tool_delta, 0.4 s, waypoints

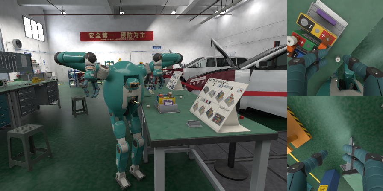R -327 172 941, 3 95 -32, 43 28 86, 31, tips 0 -25 146, 12 24 147, -12 24 147. L 110 184 1265, -1 100 0, -80 0 -60, 32, tips 0 25 145, 12 -24 147, -12 -24 146. Base. Camera 378, 0 19 98, 100 3 0

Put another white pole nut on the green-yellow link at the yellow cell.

R500499500500499500499t500500500i500500500m500501500 L500500500500500500501t500499500i500500500m500501500 B491489541
